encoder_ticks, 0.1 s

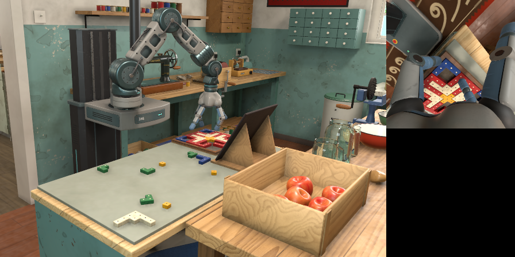R joints 40 -107 32 107 0 41 67, 339 247 52, 0 0 -100, 100 0 0, 63, tips 0 -41 158, 124 0 138, 0 41 157, -124 0 138. Torso joints 588. Base. Camera 1306 -1052 507, -61 74 -28, 77 64 3
2500,835,2410,3269,2049,2512,2809,63,0,-41,158,124,0,138,0,41,157,-124,0,138,588,0,0,2048

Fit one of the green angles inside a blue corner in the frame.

2533,823,2367,3312,2049,2511,2788,53,0,-35,158,124,0,138,0,37,157,-124,0,138,588,0,0,2048
